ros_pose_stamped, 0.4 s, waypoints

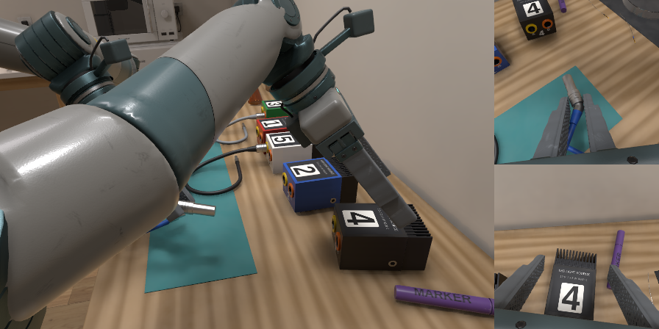R 847 -136 104, 60 -16 -79, -26 -97 0, 94. L 576 -67 84, 49 -37 -79, -51 -86 8, 21. Camera 609 -478 353, 14 87 -47, 98 -18 -5
right_pose: {position: {x: 0.8465, y: -0.1365, z: 0.1041}, orientation: {x: 0.937, y: -0.123, z: 0.324, w: 0.044}}
right_gripper: {position: 0.0938}
left_pose: {position: {x: 0.5757, y: -0.0667, z: 0.0836}, orientation: {x: 0.916, y: -0.237, z: 0.299, w: 0.123}}
left_gripper: {position: 0.0207}

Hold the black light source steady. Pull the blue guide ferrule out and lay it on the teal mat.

right_pose: {position: {x: 0.8467, y: -0.1366, z: 0.1074}, orientation: {x: 0.938, y: -0.120, z: 0.323, w: 0.042}}
left_pose: {position: {x: 0.5777, y: -0.0670, z: 0.0216}, orientation: {x: 0.920, y: -0.247, z: 0.288, w: 0.101}}
left_gripper: {position: 0.0377}
